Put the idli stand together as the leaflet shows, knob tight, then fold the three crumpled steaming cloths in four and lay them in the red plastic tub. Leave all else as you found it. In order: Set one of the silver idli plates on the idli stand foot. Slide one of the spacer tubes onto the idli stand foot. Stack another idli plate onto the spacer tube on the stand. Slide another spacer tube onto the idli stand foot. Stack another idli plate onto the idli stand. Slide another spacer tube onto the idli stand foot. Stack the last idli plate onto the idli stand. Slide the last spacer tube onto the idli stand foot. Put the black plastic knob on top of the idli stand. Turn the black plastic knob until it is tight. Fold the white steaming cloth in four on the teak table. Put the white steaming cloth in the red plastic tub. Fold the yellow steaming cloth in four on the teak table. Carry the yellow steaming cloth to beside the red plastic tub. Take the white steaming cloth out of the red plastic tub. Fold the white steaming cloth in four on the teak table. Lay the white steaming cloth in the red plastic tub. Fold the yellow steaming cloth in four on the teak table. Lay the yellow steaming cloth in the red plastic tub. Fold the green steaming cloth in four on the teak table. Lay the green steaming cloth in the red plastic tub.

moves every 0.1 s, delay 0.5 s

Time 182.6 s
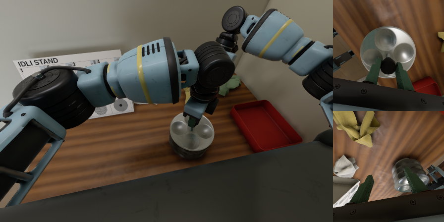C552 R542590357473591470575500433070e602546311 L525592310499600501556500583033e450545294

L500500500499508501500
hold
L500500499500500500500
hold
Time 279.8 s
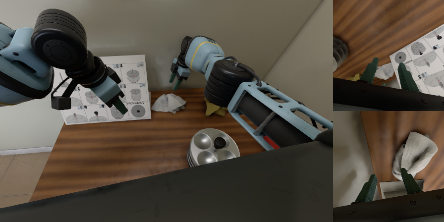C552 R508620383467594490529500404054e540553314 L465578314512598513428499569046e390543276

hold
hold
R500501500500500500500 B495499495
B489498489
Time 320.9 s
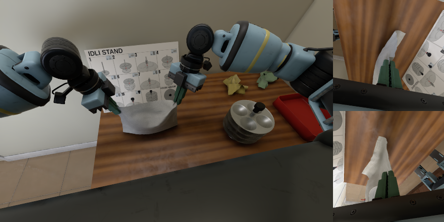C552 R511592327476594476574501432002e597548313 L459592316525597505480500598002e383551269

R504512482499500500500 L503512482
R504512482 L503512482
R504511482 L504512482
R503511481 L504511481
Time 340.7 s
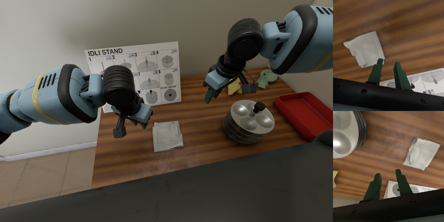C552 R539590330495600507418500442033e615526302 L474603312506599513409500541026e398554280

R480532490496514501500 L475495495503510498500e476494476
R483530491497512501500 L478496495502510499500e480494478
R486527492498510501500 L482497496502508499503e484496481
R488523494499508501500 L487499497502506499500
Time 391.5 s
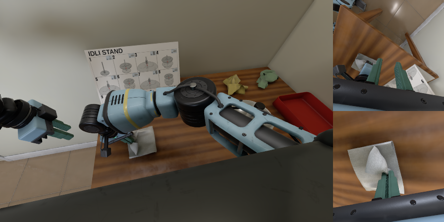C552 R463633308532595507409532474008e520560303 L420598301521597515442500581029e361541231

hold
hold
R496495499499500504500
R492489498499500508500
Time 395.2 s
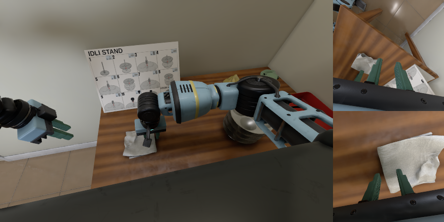C552 R485633312496600499402496480036e564566315 L420597301521597515442500581029e361541231

R500502500
R500504500
R500504499
R500504500
R500504500
R500504500
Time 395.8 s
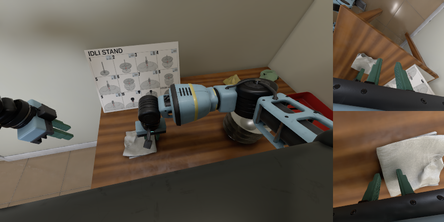C552 R485634312496600499402496480036e564567315 L420597301521597515442500581029e361541231

R500504500
R500505500
R500505500
R500505500500500499494
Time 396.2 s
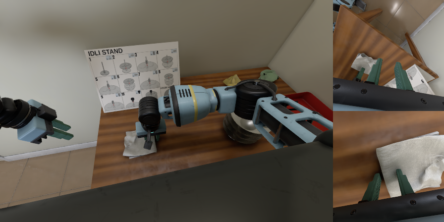C552 R485636312496600499402496480036e564568314 L420598301521597515442500581029e361541231

R499505500
R498505499500500500490
R500504499
R501504500500500499490
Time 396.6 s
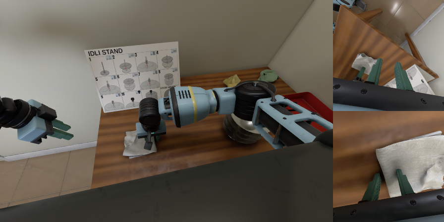C552 R485637312495600500402495479036e564569314 L420597301521597515442500581029e361541231

R500504500499500499490
R499504499499500499493
R498504499
R498504499500500500494
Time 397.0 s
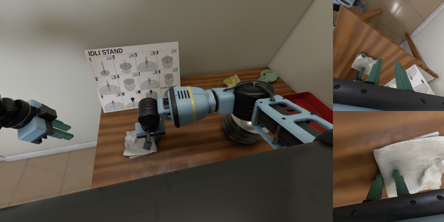C552 R484637312495600500402495479025e563569314 L420598301521597515442500581029e361541232

R498504499500500500494
R498504499500500499495
R498504499500500499495
R499504499500500500495
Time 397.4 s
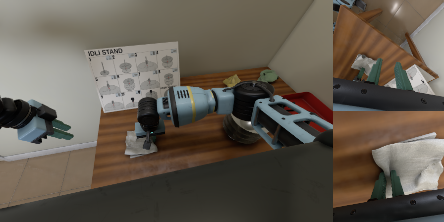C552 R484637312496600499402496479012e562569314 L420598301521597515442500581029e361541231

hold
hold
R498494499
R495488499500501499500
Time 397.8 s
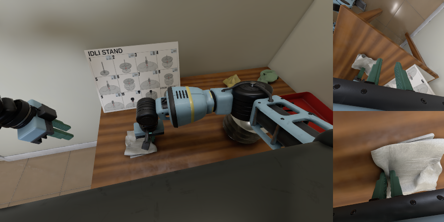C552 R483637312496600499402496479010e561569314 L420597301521597515442500581029e361541231

R492480499
R491473498500501499500
R490469498500501498500
R488469499
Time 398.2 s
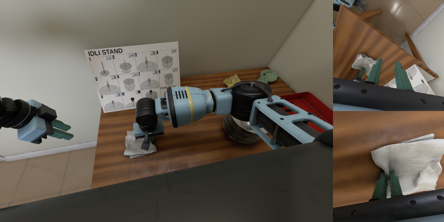C552 R483637312496600499402496479007e561569314 L420597301521597515442500581029e361541231

R489468499500500498500e486481504
R493468500500500498500e489480504
R497468501e495482503
R502468503e501483503
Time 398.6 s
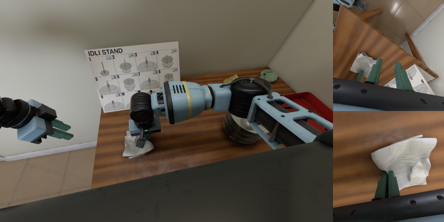C552 R479627311497600499402497480003e557564316 L420597301521597515442500581029e361541231

R506468504500501500500
R509468506
R512468507500501500500
R513468507500501500500
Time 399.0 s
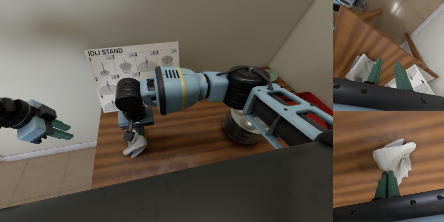C552 R475613311500600500402500481003e553556317 L420597301521597515442500581029e361541231

R514470507
R515471507500501499500
R515472507500502500500
R515473507499503502500
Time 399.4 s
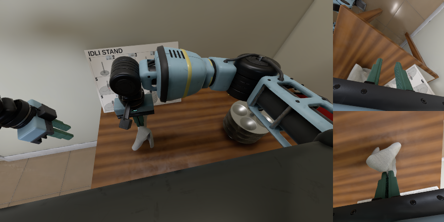C552 R478598313500600500402500482003e557549319 L420598301521597515442500581029e361541231

R516474507499504502500e519486500
R517475508499503503500e521479499
R518475508499503503500e524476498
R520476508499504503500e522483498
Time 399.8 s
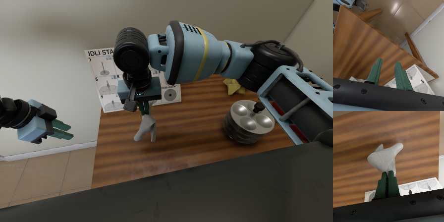C552 R485585316500600500401500483003e562542320 L420598301521597515442500581029e361541231

R521476509499504503500e522489497
R523476510499503503500e523491496
R524477510499503503500
R525480509499504502500
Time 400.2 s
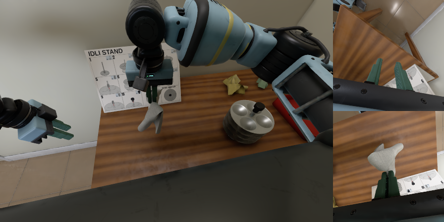C552 R492574320496600499401496488003e572534319 L420598301521597515442500581029e361541231

R522481509499503502500
R520484508499502502500e520490493
R516489506499502502500e519486492
R512492505500502501500e513490494
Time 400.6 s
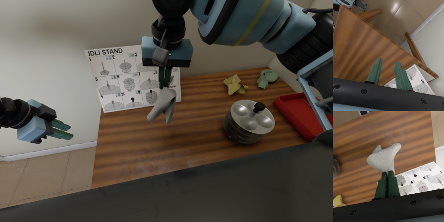C552 R502563324491600498401491494003e582530317 L420597301521597515442500581029e361541231

R506496503
R502499501
hold
hold
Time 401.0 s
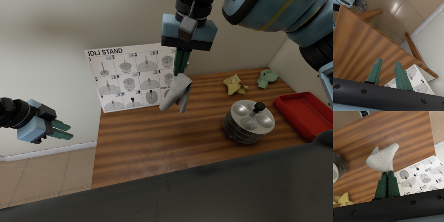C552 R511555328487599497401487498003e591525314 L420597301521597515442500581029e361541231

hold
hold
hold
hold
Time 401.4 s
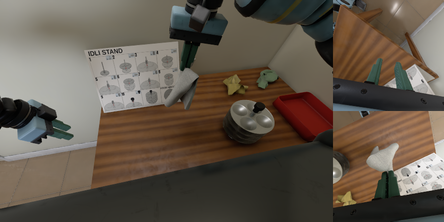C552 R514554329487599497401487500003e592525314 L420598301521597515442500581029e361541231

hold
hold
hold
hold
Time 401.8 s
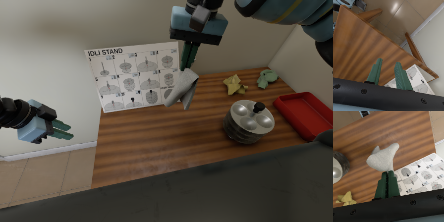C552 R514554329487599497401487500003e592525314 L420598301521597515442500581029e361541231

hold
hold
B500499500
B501495500
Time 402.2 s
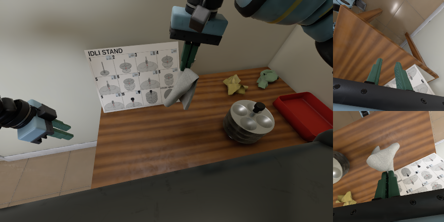C552 R514554329487599497401487500003e592525314 L420598301521597515442500581029e361541231

B501489500
B502484500
B502479500
B503475500
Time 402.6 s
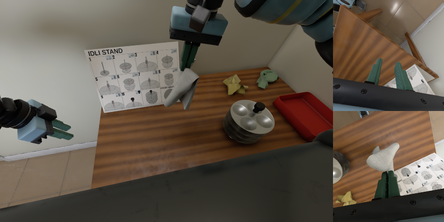C552 R514554329487599497401487500003e592525314 L420598301521597515442500581029e361541231

B503471500
B504468500
B504467500
B504465500
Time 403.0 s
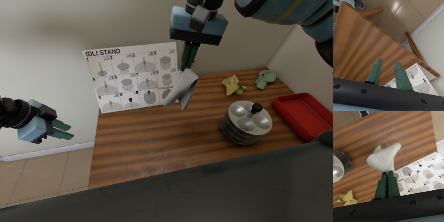C552 R514554329487599497401487500003e594525314 L420598301521597515442500581029e363541232

B504464500
B504464500
B504466499
B504467499
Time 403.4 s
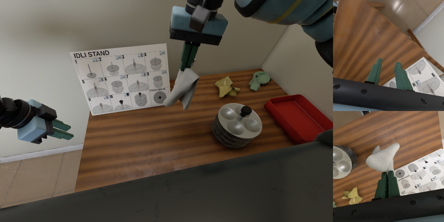C552 R514554329487599497401487500003e594525315 L420598301521597515442500581029e363541232

B504470500
B503472500
B503476500
B502481500
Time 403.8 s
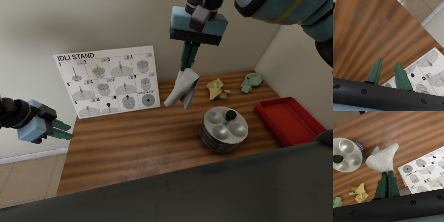C552 R514554329487599497401487500003e594525315 L420597301521597515442500581029e363541232

B501486500
B501491500
hold
hold
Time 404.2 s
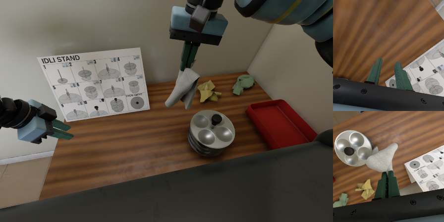C552 R514554329487599497401487500003e593525314 L420598301521597515442500581029e362541232

hold
hold
hold
hold
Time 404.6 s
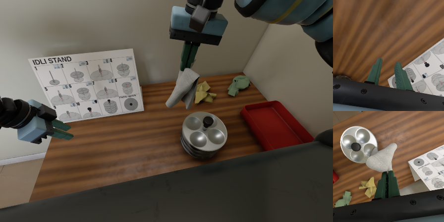C552 R514554329487599497401487499003e592525314 L420597301521597515442500581029e361541231

hold
hold
hold
hold
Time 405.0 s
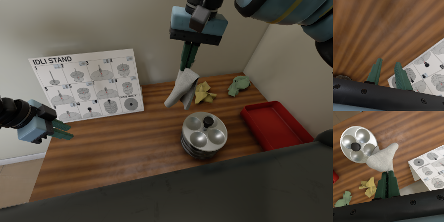C552 R514554329487599497401487500003e592525314 L420598301521597515442500581029e361541231

hold
hold
hold
hold
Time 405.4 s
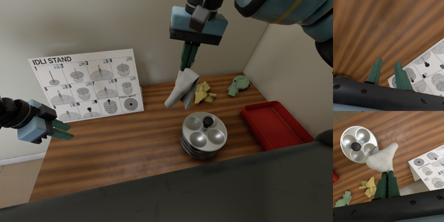C552 R514554329487599497401487500003e592525314 L420598301521597515442500581029e361541231

hold
hold
hold
hold
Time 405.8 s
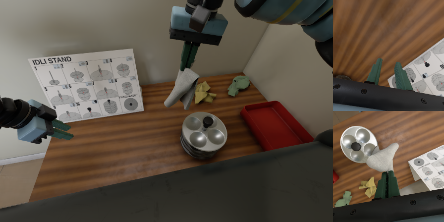C552 R514554329487599497401487499003e592525314 L420598301521597515442500581029e361541231

hold
R509499503500503499500
R520499506500507498500
R529498508500510498500
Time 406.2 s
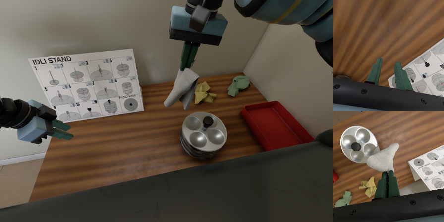C552 R514554329487599497401487500003e592525314 L420598301521597515442500581029e361541231

R534498510500512497500
R537499511500514496500e525490486
R538499511499514496500e526489484
R539498510499514496500e522494486
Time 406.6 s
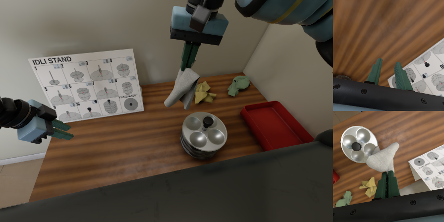C552 R516553330488599498401488503003e595525313 L420598301521597515442500581029e361541231

R538500510500514496500
R538501510500514496500
R538500509500514496500e519498486
R538500508500514497500e519494484
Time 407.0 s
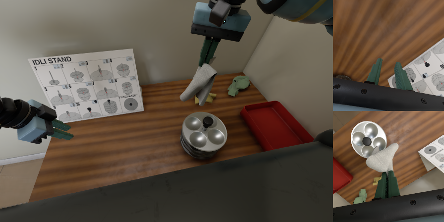C552 R531553334493600500403493522003e606522307 L420598301521597515442500581029e361541231

R537501508500514498500e519498484
R538505508501514498500e518503485
R539508508501514498500
R539511507501513498500
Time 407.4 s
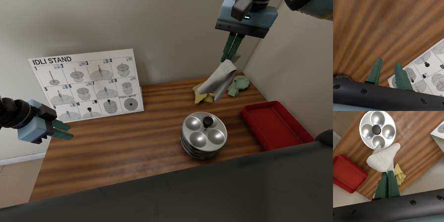C552 R548553339498600500409498542003e615522302 L420598301521597515442500581029e361541231

R538513507501513498500
R538515507501514498500
R538517506501514498500
R537518505501513498500
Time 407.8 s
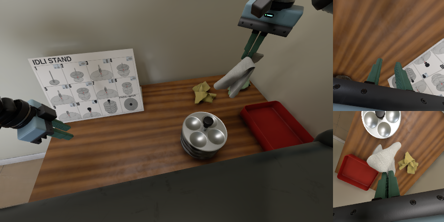C552 R565554342501600501421501561003e623523294 L420597301521597515442500581029e361541231

R536519505501513498500
R534520504501514498500
R532521503501514498500
R530521502501512499500
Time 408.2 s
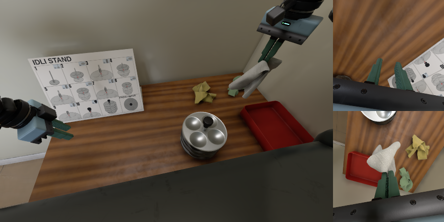C552 R582560346504600501435502576003e630528288 L420598301521597515442500581029e361541231

R528522501501510499500
R526524501501508499500e507504489
R526528500501508500500
R524530500501507500500
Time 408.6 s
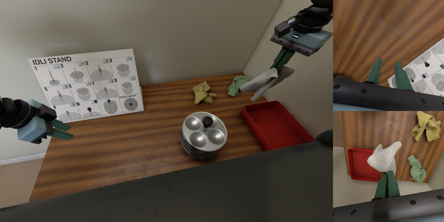C552 R598569348507600502452502588003e635532282 L420598301521597515442500581029e361541231

R523533499500507500500
R519530499501506500500
R516527499501506500500
R512521499501505500500
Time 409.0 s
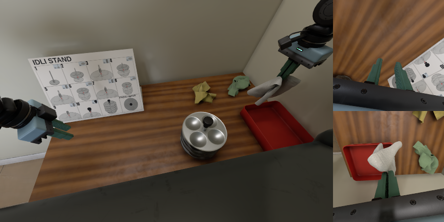C552 R610580349509600502466501594003e638535277 L420598301521597515442500581029e361541231

R508516499501503500500
R504508499
hold
R500500500500500500500
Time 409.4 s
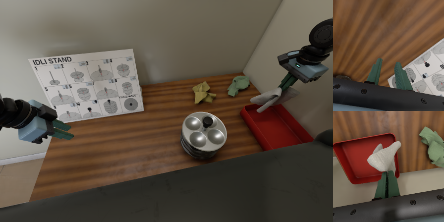C552 R619593348508600502476500597003e640538274 L420598301521597515442500581029e361541231

hold
hold
hold
hold
